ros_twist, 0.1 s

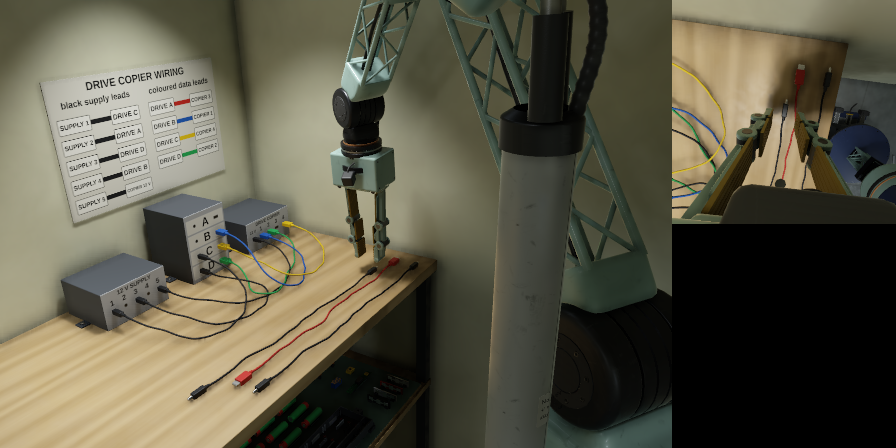R 722 -123 68, 3 -7 -100, -92 -40 0, 40. Base. Camera -292 537 613, 81 -46 -37, -51 -86 -5

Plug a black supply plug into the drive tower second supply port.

twist: {linear: {x: -0.004, y: -0.002, z: -0.065}, angular: {x: 0.00, y: 0.00, z: -0.09}}
gripper: {position: 0.019}
cmd_vel: {linear: {x: 0.000, y: 0.000}, angular: {z: 0.00}}
